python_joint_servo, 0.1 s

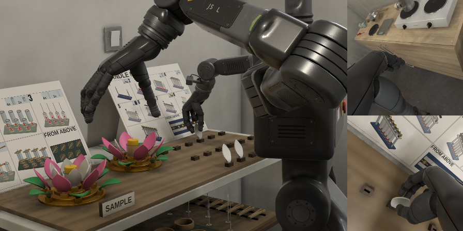R joints 82 79 -90 72 87 -60 13, 440 -602 60, -25 10 -96, 91 -32 -27, 15, tips 15 32 124, 24 62 126, 6 62 126, -10 40 66, -22 39 59. L joints 67 119 -29 137 96 -86 57, 242 423 317, 0 0 -100, -87 -50 0, 96, tips 15 12 123, 21 -106 124, 4 -106 125, -13 -107 122, -28 -104 102. Torso joints 318. Base. Camera -193 1332 504, 34 -92 -19, -94 -34 -3
right.servo_j([1.424, 1.383, -1.562, 1.251, 1.513, -1.044, 0.234])
right.gripper.move(0.015)
right.move_thumb(0.015, 0.032, 0.124)
right.move_index(0.024, 0.062, 0.126)
right.move_middle(0.006, 0.062, 0.126)
right.move_ring(-0.010, 0.040, 0.066)
right.move_little(-0.022, 0.039, 0.059)
left.servo_j([1.163, 2.072, -0.501, 2.391, 1.681, -1.502, 0.987])
left.gripper.move(0.096)
left.move_thumb(0.015, 0.012, 0.123)
left.move_index(0.021, -0.106, 0.124)
left.move_middle(0.004, -0.106, 0.125)
left.move_ring(-0.013, -0.107, 0.122)
left.move_little(-0.028, -0.104, 0.102)
torso.move(0.318)
base.move(0.000, 0.000, 0.000)

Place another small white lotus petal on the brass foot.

right.gripper.move(0.008)
right.move_thumb(0.015, 0.036, 0.124)
right.move_index(0.024, 0.057, 0.126)
right.move_middle(0.006, 0.057, 0.126)
right.move_ring(-0.010, 0.041, 0.066)
right.move_little(-0.021, 0.040, 0.059)
